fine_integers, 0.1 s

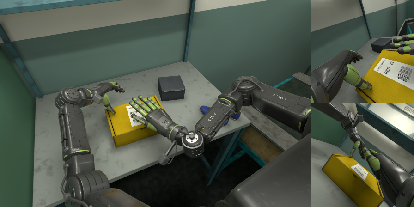R 478 94 97, 66 17 -73, 71 20 68, 29, tips 56 104 74, 27 144 97, 4 152 104, -18 146 96, -40 123 86. L 636 144 112, -3 -47 -88, -66 67 -34, 90, tips 15 6 124, 21 -99 125, 4 -99 126, -12 -100 122, -27 -98 106. Base. Camera 72 284 657, 61 -35 -71, -50 -87 1
47813,9442,9655,15552,20451,7896,2878,5558,10392,7450,2658,14362,9701,411,15178,10434,-1760,14564,9630,-3959,12264,8593,63571,14411,11198,9991,-26939,6591,9004,1505,588,12425,2119,-9917,12541,402,-9916,12558,-1208,-10012,12211,-2741,-9808,10560,0,0,0

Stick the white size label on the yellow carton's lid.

48372,8729,8604,16344,21452,6217,2847,5563,10389,7452,2650,14367,9695,412,15344,10159,-1758,14449,9777,-4059,12464,8393,63426,14434,10391,9999,-26949,6562,8940,1432,565,12432,2113,-9902,12539,406,-9933,12557,-1204,-10030,12208,-2826,-9928,10448,6,-4,-1
